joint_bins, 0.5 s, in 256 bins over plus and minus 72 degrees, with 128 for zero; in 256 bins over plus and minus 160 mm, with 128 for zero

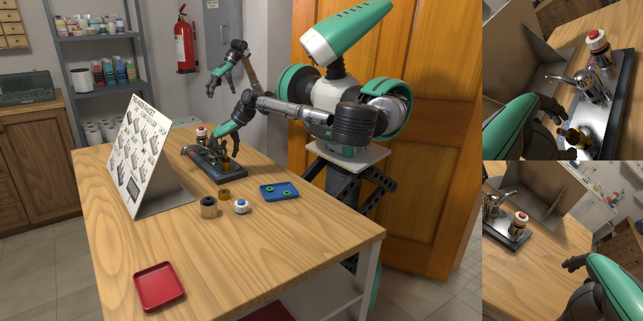R joints -4 58 74 129 85 -115 9, 302 -453 200, 0 0 -100, 100 0 0, 96, tips 15 -12 123, 24 105 124, 6 106 125, -10 40 66, -21 39 60. L joints 110 27 -91 108 -108 63 -132, 485 -74 88, -1 -1 -100, -77 64 0, 42, tips 15 -18 124, 24 -75 125, 7 -75 125, -10 -40 66, -21 -39 59. Torso joints 184. Base. Camera 904 801 519, -43 -79 -43, -87 49 -3

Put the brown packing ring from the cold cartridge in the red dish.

128 128 128 128 128 128 128 255 128 128 128 128 128 128 128 128 128 128 128 128 128 128 128 125 128 126 128 124 125 128 20 128 125 128 128 135 128 128 135 128 128 128 128 128 128 128 128 128 128 128
